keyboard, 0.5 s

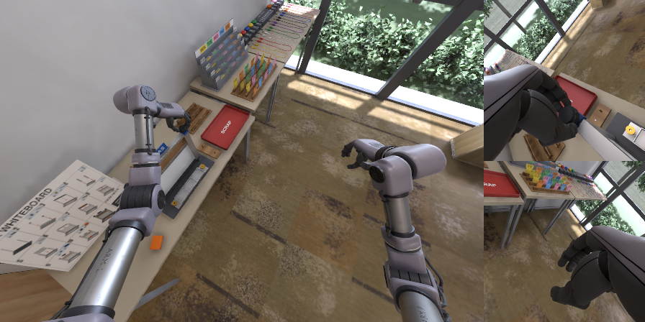R 399 538 278, 0 100 0, 0 0 100, 33, tips 15 23 124, 23 70 125, 5 71 125, -11 40 66, -27 37 59. L -264 567 454, -1 100 0, -80 -1 -60, 27, tips 15 -26 124, 22 -68 125, 5 -68 125, -12 -42 56, -28 -39 51. Base. Head 0 63. Camera 885, 0 89 45, 100 0 0

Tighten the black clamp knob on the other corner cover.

L> q16 z3 thumb -1 18 5 index 1 -9 2 middle 0 -8 3
